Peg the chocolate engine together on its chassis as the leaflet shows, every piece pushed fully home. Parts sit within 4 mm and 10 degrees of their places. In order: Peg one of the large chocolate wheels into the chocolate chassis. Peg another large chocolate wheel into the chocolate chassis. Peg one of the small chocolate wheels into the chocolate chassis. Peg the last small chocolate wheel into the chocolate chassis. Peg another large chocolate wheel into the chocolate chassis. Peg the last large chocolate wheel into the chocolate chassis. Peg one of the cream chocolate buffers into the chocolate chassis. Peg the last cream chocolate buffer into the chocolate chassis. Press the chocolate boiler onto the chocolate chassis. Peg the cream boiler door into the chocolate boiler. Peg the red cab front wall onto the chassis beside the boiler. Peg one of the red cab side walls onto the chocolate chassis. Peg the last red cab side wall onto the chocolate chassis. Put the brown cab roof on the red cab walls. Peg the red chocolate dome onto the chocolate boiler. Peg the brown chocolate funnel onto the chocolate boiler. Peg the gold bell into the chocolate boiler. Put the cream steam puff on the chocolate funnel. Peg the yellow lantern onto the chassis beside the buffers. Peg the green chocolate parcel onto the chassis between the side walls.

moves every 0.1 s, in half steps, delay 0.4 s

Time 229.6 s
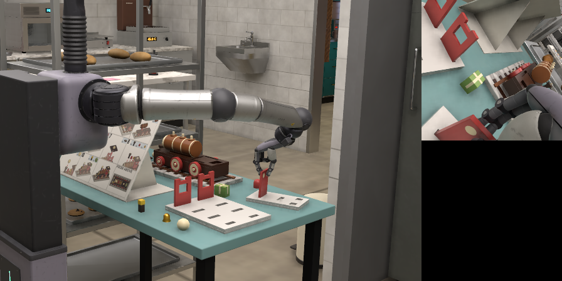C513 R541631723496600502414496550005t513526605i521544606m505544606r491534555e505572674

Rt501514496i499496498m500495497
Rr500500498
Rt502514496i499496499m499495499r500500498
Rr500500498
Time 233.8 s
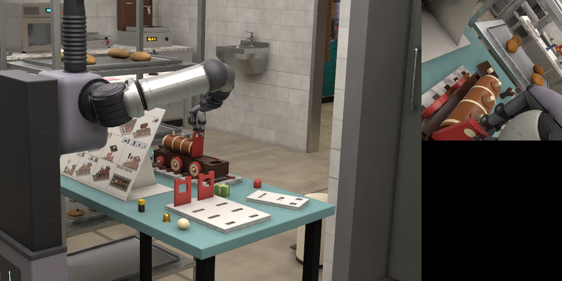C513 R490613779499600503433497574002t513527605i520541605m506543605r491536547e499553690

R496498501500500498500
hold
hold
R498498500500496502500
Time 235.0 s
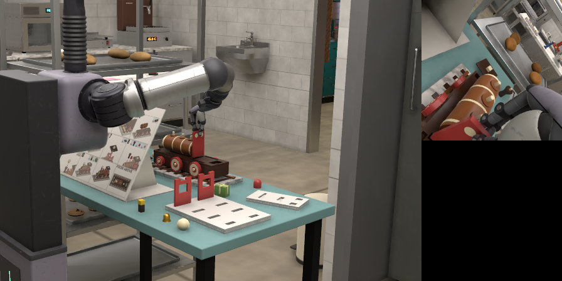C513 R490613778499600505432496573002t513527604i521542605m506543605r491536547e500554690

hold
R498504500
R498506498
R496510499
R496510499
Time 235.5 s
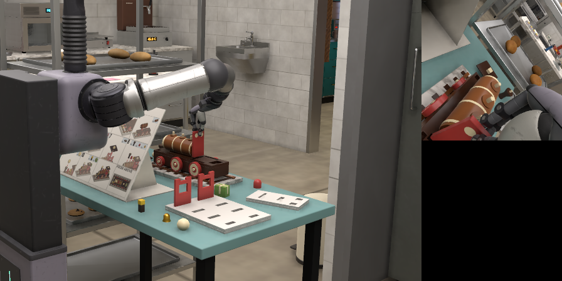C513 R490613778498600505431495572002t513527604i521542605m506543605r491536547e500555690

hold
R498504500
hold
hold
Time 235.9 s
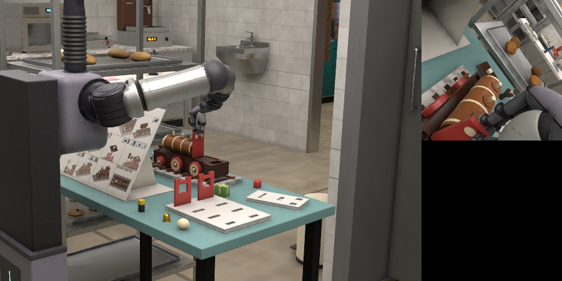C513 R490614778498600506431494572002t513527604i521542605m506543605r491536547e500555690

hold
R498504500
R498510500
R498510500
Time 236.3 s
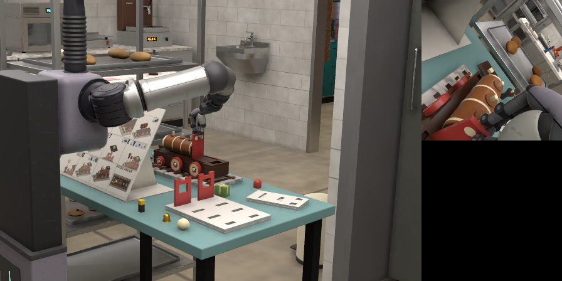C513 R490615778498600506431494572002t513527604i521542605m506543605r491536547e500556690

Rt501510497i499498499m499495497
Rt500503499i500499500m500498499
Rt500499500i500501500m500501500
Rt500499500i500502501m500502500
Ri500501500m500501500
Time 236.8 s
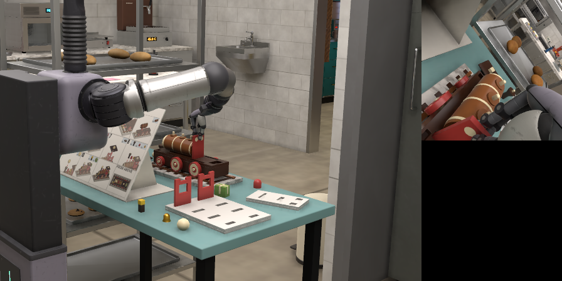C513 R490617778498600506431494572002t513527604i521542605m506543605r491536547e500556690

Rt500499500i500503501m500502500
R498498500t500494500i501509500m500509500r500499501
Rt500493500i500516499m500510500r500499504
Rt500497500i500512499r500499504
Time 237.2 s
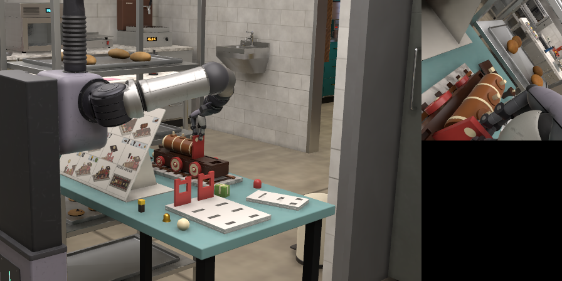C513 R490617778498600506431494572005t513525605i520542606m506544605r491536547e500556690

Rt500502500i499506500r500499505
Rt500505500i499500500r500499504
Rr500499504
Ri500499500m499500500
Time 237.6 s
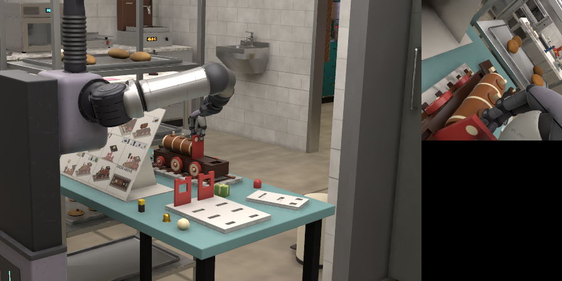C513 R490617778498600506431494572020t513519605i520552605m506552605r491535549e500556690

hold
hold
Re496492503
Re489474508
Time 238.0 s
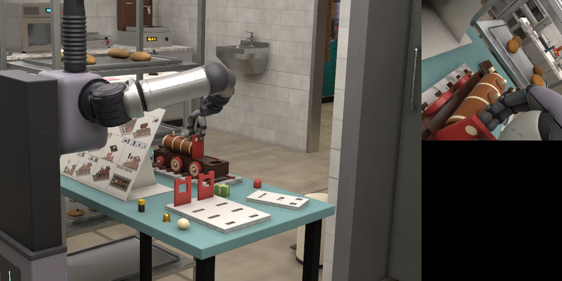C513 R490617778498600506431494572018t513524605i519555605m506554605r491534555e500556690

R496498501e479454517
Re472442522
Re467442527
Re463444530
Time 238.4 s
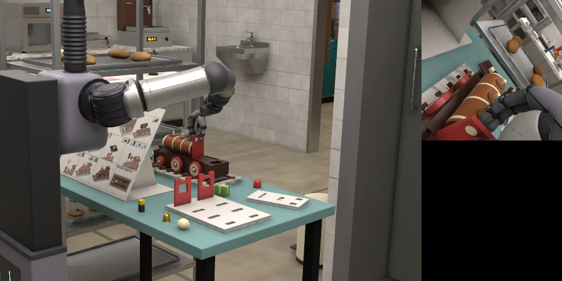C513 R490617778498600506431494572017t513524605i520554605m505554605r491534555e500555691

Re460446533
Re458450535
Re455454538
Re451458539
